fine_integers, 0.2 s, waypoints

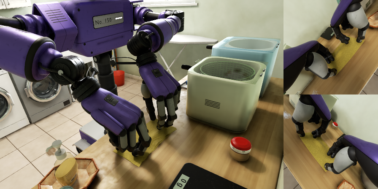R 753 -538 29, 0 0 -100, 94 34 0, 42, tips 26 48 217, 41 116 219, 11 116 219, -17 70 116, -38 68 104. L 752 -344 30, 0 0 -100, -94 34 -1, 43, tips 26 -47 218, 41 -116 219, 11 -116 219, -17 -71 115, -37 -69 105. Camera 1149 -890 515, -58 67 -47, 78 62 -7
75303,-53752,2904,17992,25737,-53,4228,2625,4755,21734,4132,11558,21930,1131,11648,21923,-1726,7017,11587,-3769,6806,10407,75199,-34376,3005,-18052,25699,-103,4274,2618,-4737,21787,4131,-11626,21941,1071,-11637,21932,-1708,-7061,11538,-3718,-6852,10456

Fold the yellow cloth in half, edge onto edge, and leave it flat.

75292,-53766,2707,17993,25735,-59,4270,2587,4716,21758,4134,11554,21932,1152,11658,21940,-1736,6985,11554,-3668,6819,10379,75218,-34447,2693,-18050,25697,-105,4329,2641,-4731,21801,4139,-11644,21946,1069,-11649,21939,-1717,-7101,11491,-3671,-6856,10453
